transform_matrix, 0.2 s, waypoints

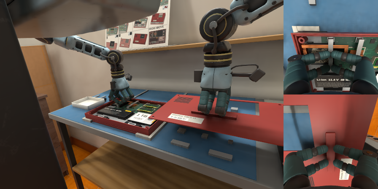R 287 -181 877, 0 1 -100, -100 0 0, 9, tips 19 -13 108, 19 13 109, -19 13 109, -19 -13 109. L 377 240 821, 0 0 -100, 0 -100 0, 0, tips 19 8 109, 19 -9 109, -19 -9 110, -19 8 109. Base. Camera -114 -250 1073, 76 57 -30, 57 -81 -11
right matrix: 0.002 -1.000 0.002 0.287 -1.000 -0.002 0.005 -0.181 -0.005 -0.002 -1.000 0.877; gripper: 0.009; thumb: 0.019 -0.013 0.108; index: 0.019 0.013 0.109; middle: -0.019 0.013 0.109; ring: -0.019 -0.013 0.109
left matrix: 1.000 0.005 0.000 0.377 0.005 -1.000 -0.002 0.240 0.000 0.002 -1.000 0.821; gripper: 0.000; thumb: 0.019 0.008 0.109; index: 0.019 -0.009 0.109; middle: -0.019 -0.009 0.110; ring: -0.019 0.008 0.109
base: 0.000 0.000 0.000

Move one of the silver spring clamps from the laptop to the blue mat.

right matrix: 0.002 -1.000 0.003 0.287 -1.000 -0.002 0.006 -0.181 -0.006 -0.003 -1.000 0.878; gripper: 0.000; thumb: 0.019 0.003 0.093; index: 0.019 -0.009 0.087; middle: -0.019 -0.009 0.087; ring: -0.019 0.009 0.086
left matrix: 1.000 0.005 -0.002 0.377 0.005 -1.000 -0.002 0.241 -0.002 0.002 -1.000 0.823; gripper: 0.001; thumb: 0.019 0.000 0.103; index: 0.019 0.002 0.100; middle: -0.019 0.002 0.101; ring: -0.019 -0.002 0.101
